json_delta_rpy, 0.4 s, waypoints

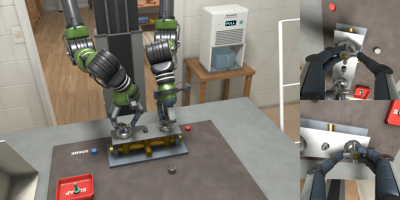R 574 -65 140, 2 -8 -100, 24 -97 9, 31, tips 0 -24 145, 12 25 146, -12 24 146. L 588 74 139, -8 2 -100, 99 7 -8, 31, tips 0 24 145, 12 -25 146, -12 -24 146. Base. Camera 1346 -131 693, -84 17 -51, 22 98 -4

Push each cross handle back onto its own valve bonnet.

{"right": {"position": {"x": 0.1, "y": -0.1, "z": -1.3}, "rotation": {"roll": 0.1, "pitch": 0.1, "yaw": 0.0}, "grip": 0.32, "thumb": {"thumb_x": 0.0, "thumb_y": -5.9, "thumb_z": 0.3}, "index": {"index_x": 0.0, "index_y": 5.4, "index_z": 0.0}, "middle": {"middle_x": 0.0, "middle_y": 5.3, "middle_z": 0.1}}, "left": {"position": {"x": 0.1, "y": 0.0, "z": -1.5}, "grip": 0.33, "thumb": {"thumb_x": 0.0, "thumb_y": 5.9, "thumb_z": 0.3}, "index": {"index_x": 0.0, "index_y": -6.1, "index_z": -0.1}, "middle": {"middle_x": 0.0, "middle_y": -5.4, "middle_z": 0.0}}}
